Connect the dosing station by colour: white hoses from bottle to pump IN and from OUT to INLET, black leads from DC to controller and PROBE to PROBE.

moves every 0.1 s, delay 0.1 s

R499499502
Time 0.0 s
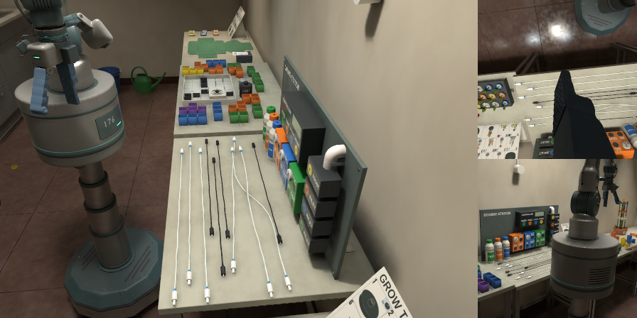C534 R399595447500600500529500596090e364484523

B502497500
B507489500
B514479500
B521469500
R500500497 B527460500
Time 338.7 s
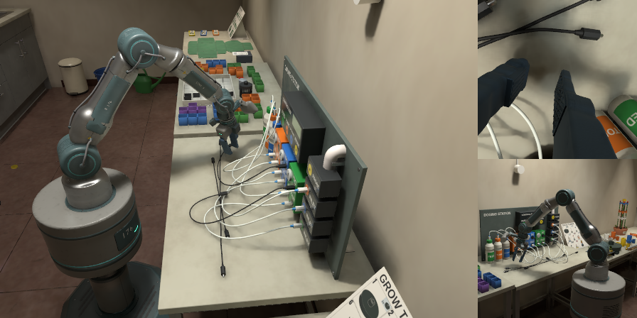C534 R500703570517595524555470578034e424580519

hold
R497499501498493500500
R496499503497485500500
R496499505497483500500
R495499504497483500500
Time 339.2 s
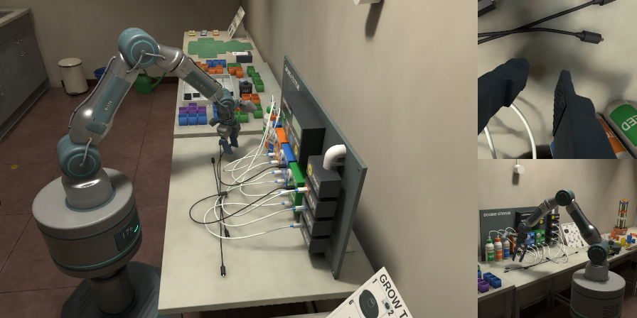C534 R499703571515596524547472584034e425580520

R495499504498482501500
R495499504498482501500
R495499504498483501500
R495498505498483500500
R495498504499482500500
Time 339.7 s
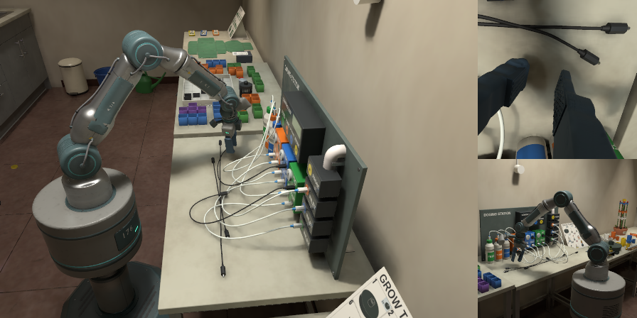C534 R497703573506597523517477596034e427583522

R495499504499482501500
R496499504499483501500
R496499504499483501500
R495499504500482501500
R495499504500482501500
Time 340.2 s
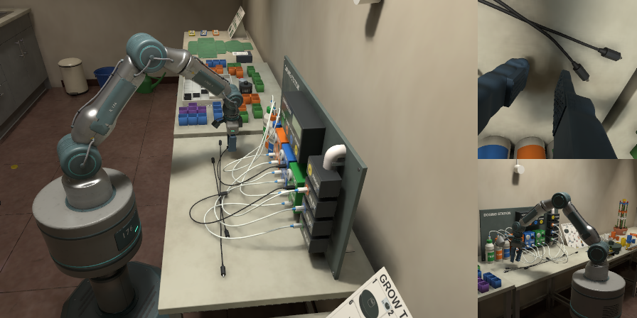C534 R496703576497598521484479597034e429585524

R495499504500483501500
R495498504501483501500
R496498504501483501500
R496499503501483501500
R495499504501482501500
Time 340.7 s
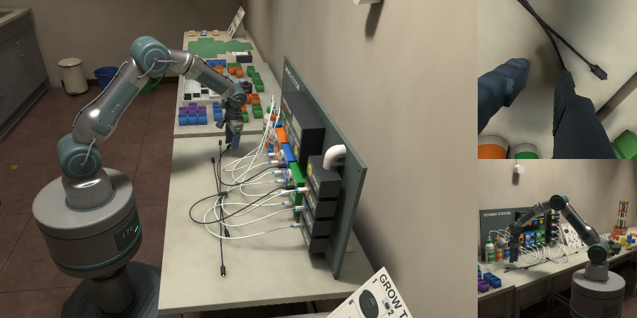C534 R494704579488597519451478584034e432589526

R495498504501482502500
R495499504501483502500
R495499504502483502500
R495498504503483501500
R495499503502483501500
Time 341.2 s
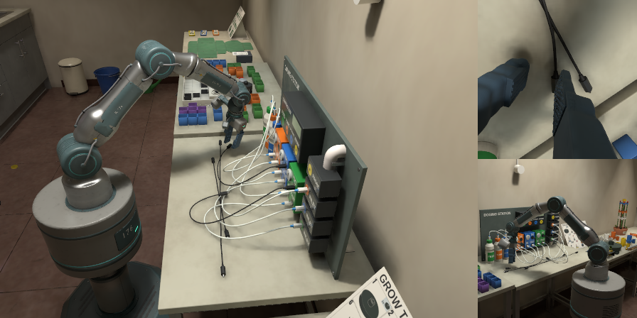C534 R492704581480597516429474565034e434592529

R496499503502483502500
R496499503502485502500
R497498502502491501500
hold
hold
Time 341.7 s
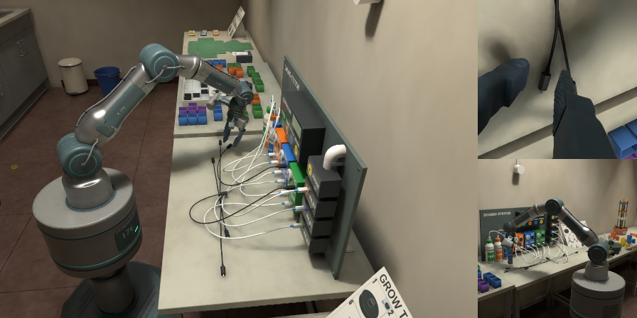C534 R490704583473595513414470542034e436595531

R500499499
R500500499500501500484
R499506499
R498512499500501500500
R497514500
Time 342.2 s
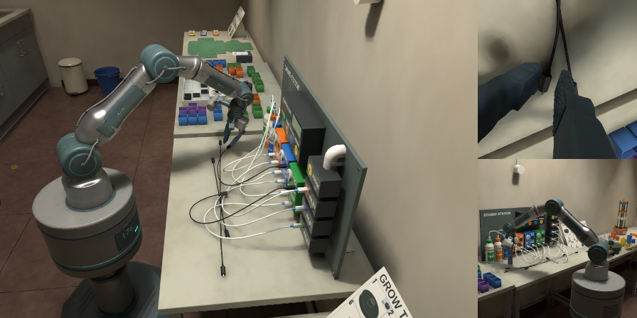C534 R490706583473595514415470542018e437596531

R497514500500501500500
R497512500
R496509500
R496507500
R497508500
